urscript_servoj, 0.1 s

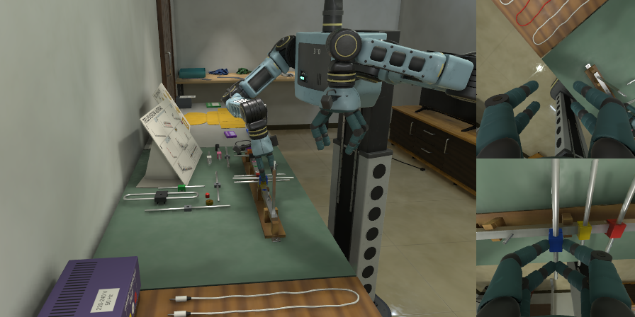R joints 50 11 -79 101 -115 95 14, 297 55 111, -22 8 -97, -34 -94 0, 14, tips 18 -15 130, 19 16 131, -19 5 127, -19 -6 127. L joints 109 107 -93 132 -84 106 -30, 295 410 313, -2 1 -100, 56 -83 -2, 50, tips 19 33 131, 19 -33 131, -19 -33 131, -19 33 131. Torso joints 746. Base. Camera 817 1126 579, -34 -88 -33, -93 36 -1
servoj([0.8674, 0.1977, -1.3776, 1.7555, -2.0155, 1.6523, 0.2375]) # right
rq_move(223) # right
set_thumb([0.018, -0.015, 0.130]) # right
set_index([0.019, 0.016, 0.131]) # right
set_middle([-0.019, 0.005, 0.127]) # right
set_ring([-0.019, -0.006, 0.127]) # right
servoj([1.9016, 1.8731, -1.6308, 2.3018, -1.4720, 1.8444, -0.5306]) # left
rq_move(141) # left
set_thumb([0.019, 0.033, 0.131]) # left
set_index([0.019, -0.033, 0.131]) # left
set_middle([-0.019, -0.033, 0.131]) # left
set_ring([-0.019, 0.033, 0.131]) # left
set_torso([0.746])
set_base([0.000, 0.000, 0.0000])

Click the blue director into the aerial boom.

servoj([0.8642, 0.1698, -1.4071, 1.7079, -2.0246, 1.6244, 0.1698]) # right
rq_move(255) # right
set_thumb([0.018, 0.001, 0.124]) # right
set_index([0.019, -0.009, 0.119]) # right
set_middle([-0.019, -0.008, 0.120]) # right
set_ring([-0.019, 0.007, 0.120]) # right
servoj([1.9019, 1.8721, -1.6308, 2.3017, -1.4707, 1.8442, -0.5295]) # left
set_thumb([0.019, 0.034, 0.131]) # left
set_middle([-0.019, -0.032, 0.131]) # left
set_ring([-0.019, 0.032, 0.131]) # left
set_base([0.000, 0.000, -0.0001])
